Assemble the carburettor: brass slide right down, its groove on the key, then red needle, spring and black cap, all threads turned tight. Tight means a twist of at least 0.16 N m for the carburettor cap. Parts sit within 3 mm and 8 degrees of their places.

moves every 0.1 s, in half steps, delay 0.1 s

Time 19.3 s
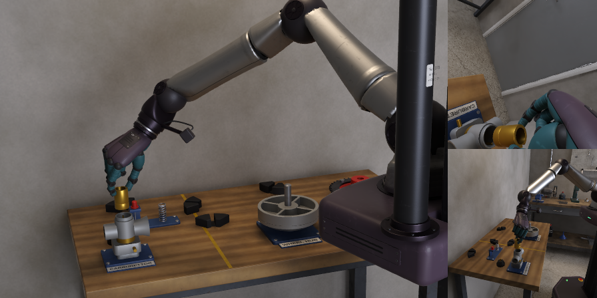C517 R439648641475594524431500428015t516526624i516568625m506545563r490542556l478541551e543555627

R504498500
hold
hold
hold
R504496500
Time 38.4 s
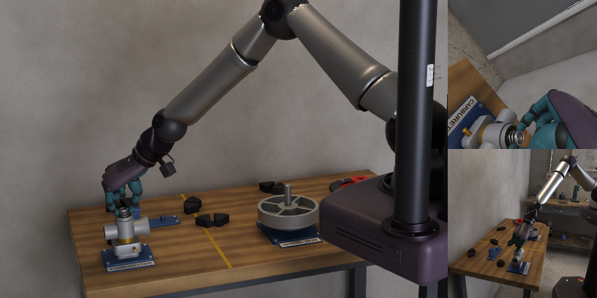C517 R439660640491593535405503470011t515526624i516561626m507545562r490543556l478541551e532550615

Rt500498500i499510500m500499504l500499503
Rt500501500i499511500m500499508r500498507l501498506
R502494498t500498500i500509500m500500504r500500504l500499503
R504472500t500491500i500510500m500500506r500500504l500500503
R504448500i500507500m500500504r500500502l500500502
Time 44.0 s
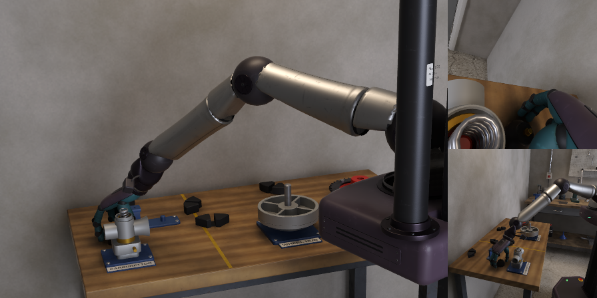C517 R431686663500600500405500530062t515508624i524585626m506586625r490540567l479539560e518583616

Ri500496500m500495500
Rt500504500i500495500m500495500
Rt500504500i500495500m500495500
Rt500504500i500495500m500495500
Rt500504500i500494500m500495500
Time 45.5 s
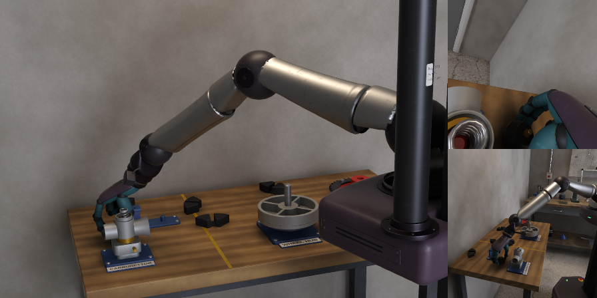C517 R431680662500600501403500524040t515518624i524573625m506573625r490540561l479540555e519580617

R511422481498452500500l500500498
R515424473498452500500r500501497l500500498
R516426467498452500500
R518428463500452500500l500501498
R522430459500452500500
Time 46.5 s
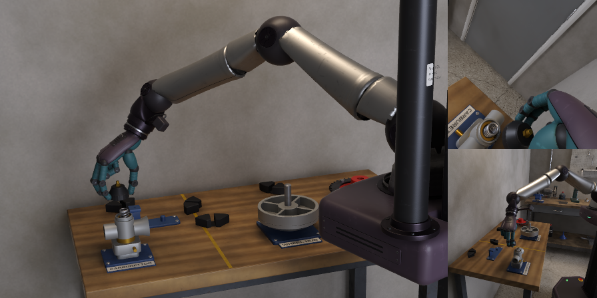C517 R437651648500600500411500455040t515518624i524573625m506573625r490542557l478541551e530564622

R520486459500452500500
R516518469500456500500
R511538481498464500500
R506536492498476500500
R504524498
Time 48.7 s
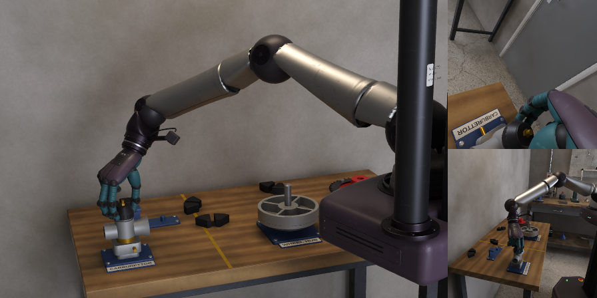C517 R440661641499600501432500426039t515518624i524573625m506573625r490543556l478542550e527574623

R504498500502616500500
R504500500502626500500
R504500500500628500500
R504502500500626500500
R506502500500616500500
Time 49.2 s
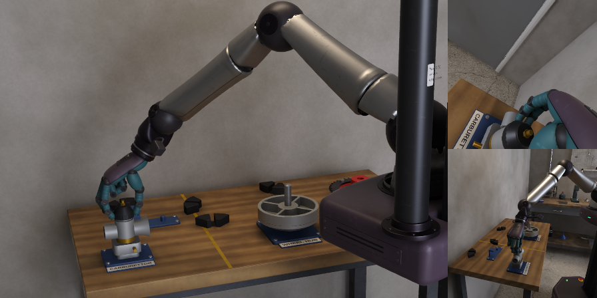C517 R440661641501600501400501493039t515518624i524572625m506573625r490543556l478542550e529555615

R506502500502604500500
R506502500502594500500
R504502500502592500500
R504500500502590498500
R504500500502594498500e432640311
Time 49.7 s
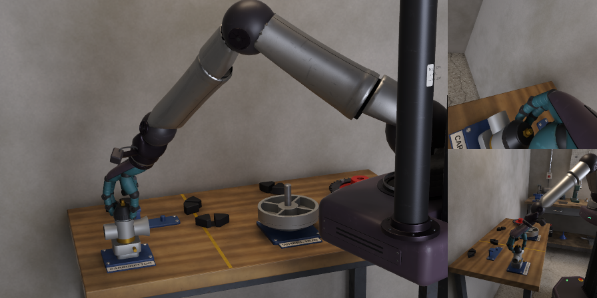C517 R440661641501600499424501565039t516519624i524573625m506573625r490543556l478542550e512553579

R502498498502602498500
R502498498502612498500
R502498498502620498500
R502500498504622498500
R504500498504618498500
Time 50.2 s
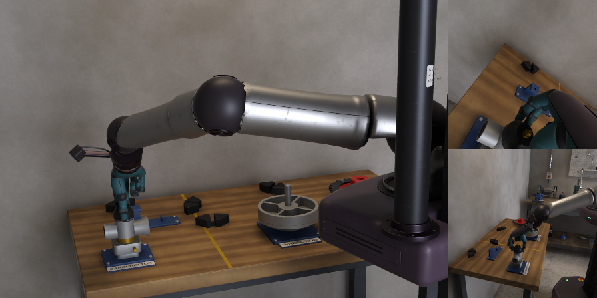C517 R440661641500600498490502599039t515518624i524572625m506572624r490543556l478542550e501582551

R504500498502612498500
R506500498500586498500
R506500498500550498500t505520496
hold
hold
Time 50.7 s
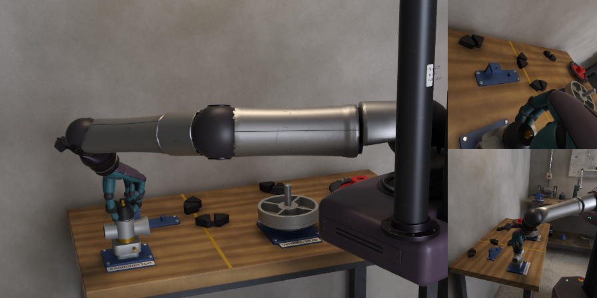C517 R440661641500600499558501582039t513518624i524572625m506573625r490543556l478542550e499595568

hold
Rt503519496m500492498
R504498498t501509499i499496499m500496499
Rt500499500i500501500m500501500
Rt500498500i500502500m500502500
R504498498502494500500t500496500i500504500m500504500
R502498498502466502500t500494500i500508500m500507500r500498502l500499502e497492444
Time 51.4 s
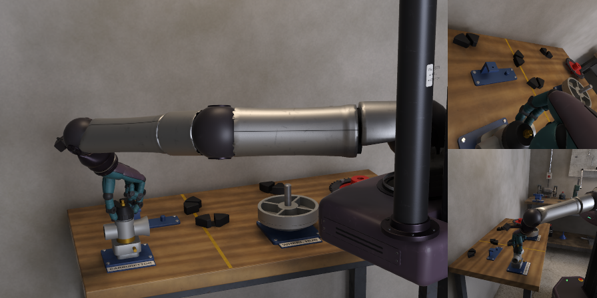C517 R440661641500600499560501580043t515516624i524574625m506574625r490543556l478542550e499596569

R502498498502432502500r500499504l500499503
R502496498500404502500t500498500i500504500r500498507l501498506
R504496500502384500500l501499503
R506496500502376500500t500501500r500500504e519404447
R506498500502380500500r500500502l500500502
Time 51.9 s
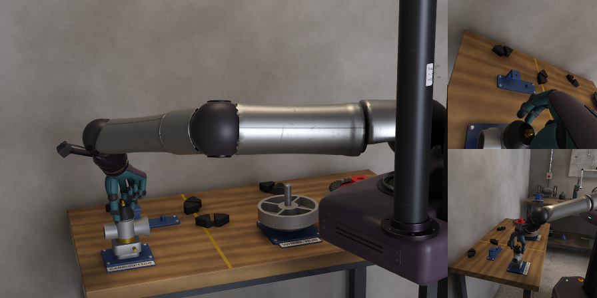C517 R439661641500600498515502599055t515511624i524581625m506581625r490541562l478540556e500588553

R506500500502388502500r500500502
R504500500502398502500
R504498500502404502500r500500502l500500502
R502496498502408502500r500499501
R500492498500410502500r500499501
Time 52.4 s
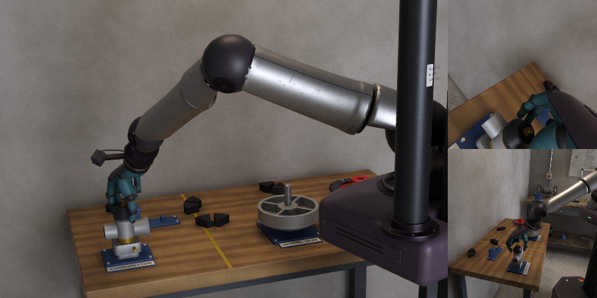C517 R441662641501600499438502578054t515512624i524581625m506581625r490541565l478540558e507561566

R498490498500410502500
R496486498500408504500l501499501
R496488498498396504500
R498490500498382504500e570552651
R502492504498372504500
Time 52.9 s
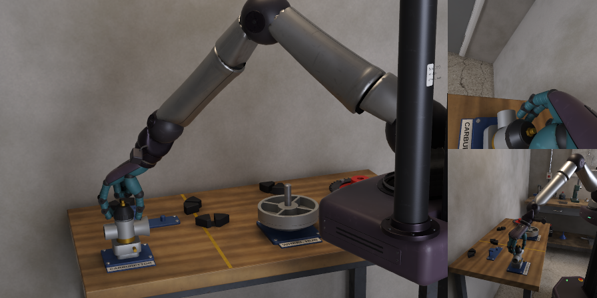C517 R440662640502600500402502521054t515512624i524581625m506581625r490540566l479539560e524551605

R504492504498366504500t500503500i500498500m500498500
R506496504498374502500t500504500m500499500
R506498504498386500500t500501500
R506498504498400498500t500505500i499498500m500499500
R508498502498428498500t500510499i499496500m500496500r500500497l500500498
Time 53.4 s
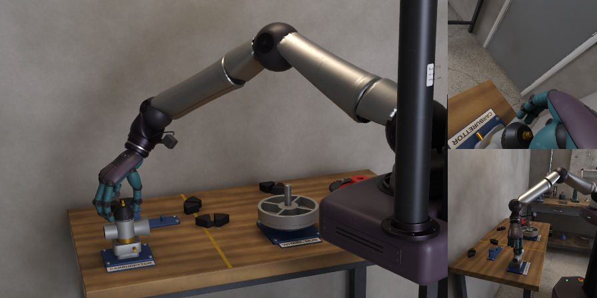C517 R439661640499600501424500435051t515513624i524580625m506580625r490540566l479539560e528570623

Rt501517498i499493499m500493499
Rt501517497i500493499m500493498r500500497l501500497
Rt501519497i500491499m500492499r500500497l501501497
R504498496498524500500i500491499m500492499r500500497
R504498498498554500500i499491499r500500497l500500498
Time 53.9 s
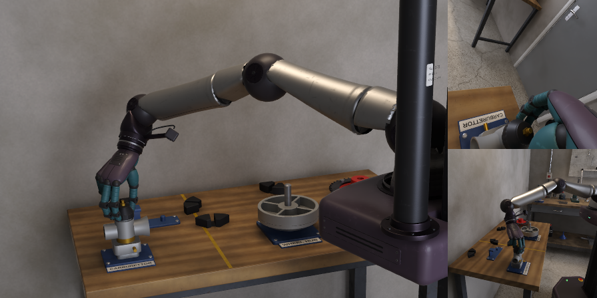C517 R440661641500600500448500414040t516519624i524575625m506575624r490540563l479539556e523583622

R504498498500582500500t501519496r500500497l500500498
R504500498500602498500l500500498e535390488
R504500498500616500500r500501497l500501498
R504500498498624500500
R504500498500626500500
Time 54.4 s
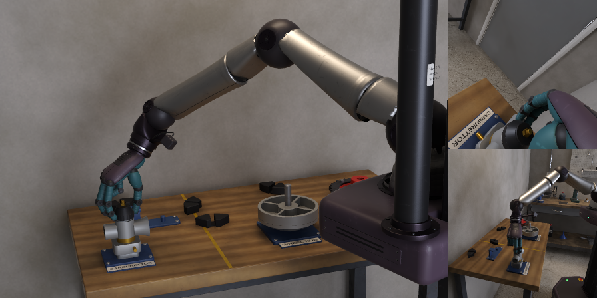C517 R440661641500600500410501456040t514519624i524573625m506573625r490540558l479540553e530563622

R504500498500622500500t504519496r499501499l500501499
R504502500500616500500
R504502500500606500500
R504502500500598500500t506518496r500502499l500501499
R504500500502592500500
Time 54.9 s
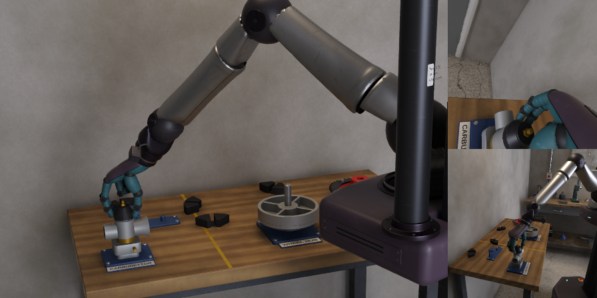C517 R440661641501600499408501540039t514520624i524574625m506574625r490541557l478541552e521549598

R502500500502592500500e413602280
R500498500502594500500
R500498498502598500500t501517496i499490498
R498496498504606500500
R500498498504612500500
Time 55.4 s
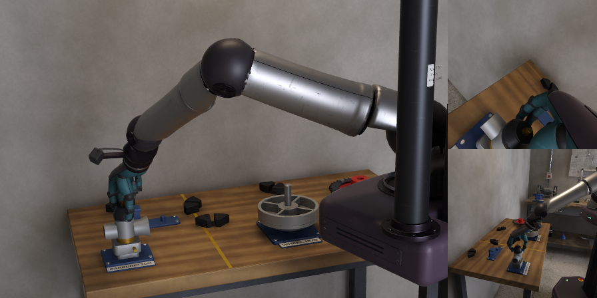C517 R440661641500600498454502589040t518519624i524575625m506574625r490543556l478542551e504568557

R500498498504618498500
R502498500502620500500
R502498500502612498500
R504498500502600498500
R504498500502584498500
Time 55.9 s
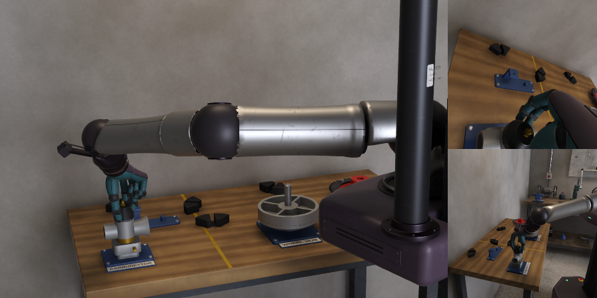C517 R440661641499600499535501594040t515519624i524574625m506574625r490543556l478542551e499592557

R506498500502556500500
hold
Rt505519497i498492499
R504498500500504500500
hold
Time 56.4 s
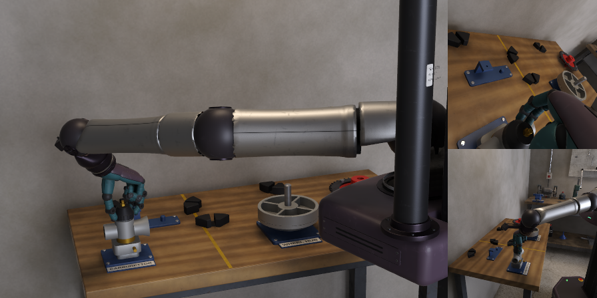C517 R440661641500600500567500574040t515519624i524574625m506574625r490543556l478542551e500597573

R504498502
Rt503517497
Rt502508499i500496500m500497499
Rt500499500i500501500m500501500
Rt500498500i500503500m500503500
Rt500496500i500505500m500504500
R504500500500484500500t500494500i500506500m500507500r500499502l500499502
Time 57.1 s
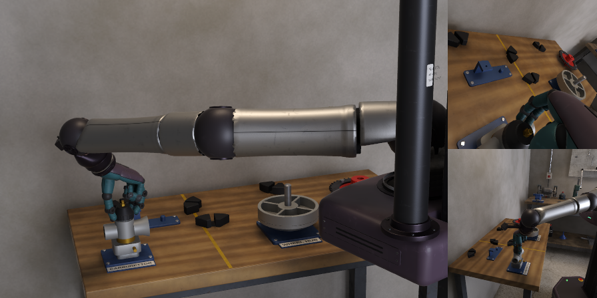C517 R440661641500600500568500574043t515517624i523576625m506575625r490543556l478542551e500597574

R504498500500456500500i500504500m500505500r500499504l500499503e494488420
R504496498500432500500t500497500r500497505l501498505
R504494498502412500500m501500500r500499506l500499503
R502494498502396500500t500501500r500500504l501498504
R504498500502384500500i501500500r500501503
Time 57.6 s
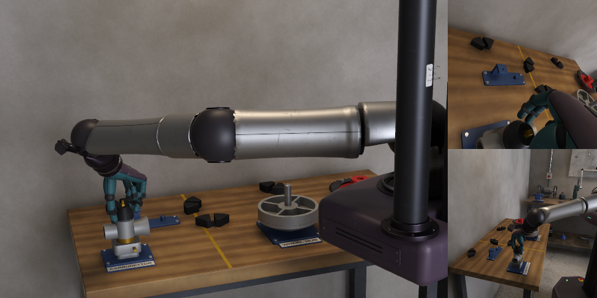C517 R440661641500600499540501592055t515512625i523581625m506581625r490540561l478540555e499594559

R504498500502380502500r500500502l501499503e518400463
R504498500502384502500r500500502
R504498500502392502500
R504498500502400502500r500499501l500500501
R504498498502404502500
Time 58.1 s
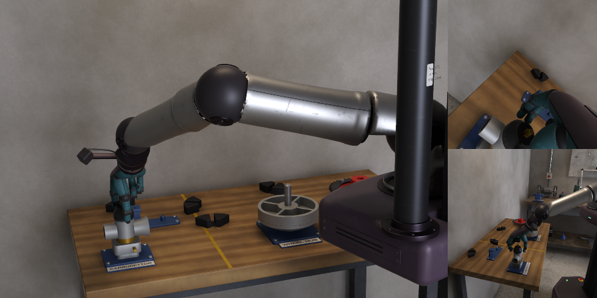C517 R440662641501600499458502591054t515512625i524581625m507581625r490541565l479539559e503572555

R500494496502408502500
R498490496500406502500
R496488498500402502500
R496486500498396504500
R498486502498388504500
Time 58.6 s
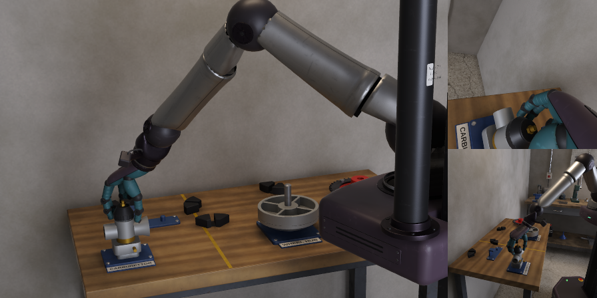C517 R441663640502600500409502542053t515512625i524581625m507581625r490540566l479539560e518550593

R500488502498382504500e555560629
R502492504498378504500e527584599
R504496504496376502500t500502500i500498500m500498500e501604568
R506498504496382502500t500505500
R506498504498390500500t500502500
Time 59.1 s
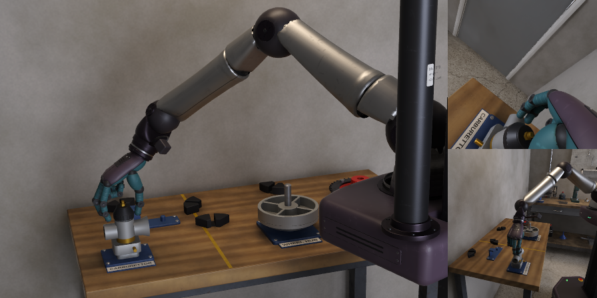C517 R439661640500600501409501459053t515513625i524581625m507581625r490540566l479539560e529562619

R508498502498408500500t500504500i499498500m500498500
R508498502498440498500t500510499i499495500m500496499r500501498l500501498
R508498500t501517497i499492499m499493498r500500497l501500497
Rt501517497m499493498r500500497l501501497
R504498498500508500500t500519496i500491498m500491498r500500497l501501497
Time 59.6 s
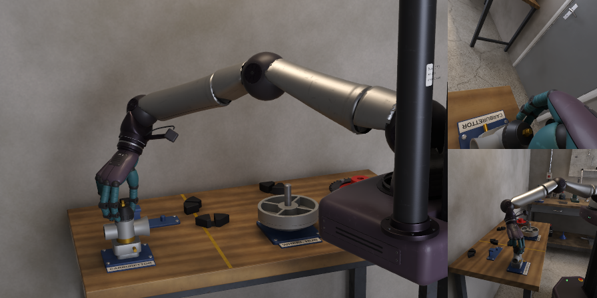C517 R440661641500600500448500415042t516518624i523576625m506576624r490540564l479539558e522583622

R502498496500538500500i500490499m500492499r500500497
R502498498500568500500r500500497l500500498
R504498498500594500500t502519496i499492499r500500497l500500498
R502498498500610500500l500500498e533386478
R502498498500622500500t502519496r500501497l500501498
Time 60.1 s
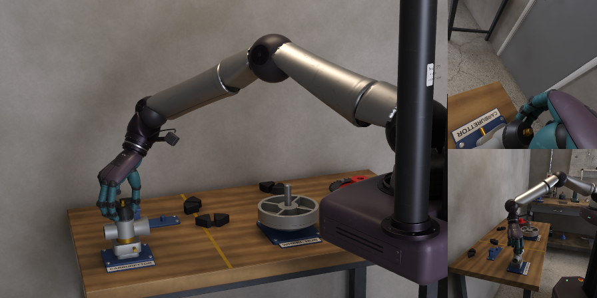C517 R440661641500600500424500435040t515518624i524574625m506574624r490540560l479540554e527571623

R504498500500626500500
R504500500500624500500
R504500500500618500500t503520496r499501499l500501499
R504500500502612500500
R504500500502604500500
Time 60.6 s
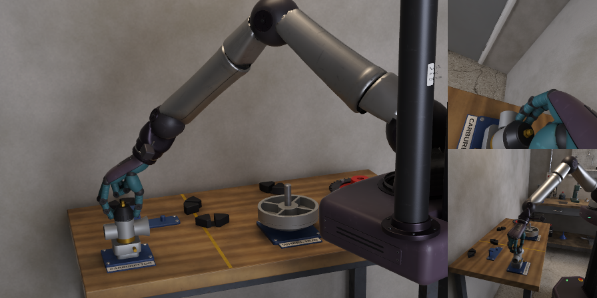C517 R440662641501600499401501516040t514518624i524574625m506574625r490541557l478541552e526551608

R504500500502596500500t505519496r500501499l500500499e405542284
R504500502502592500500
R504498502502592500500
R502496500502596500500
R500496500504602500500
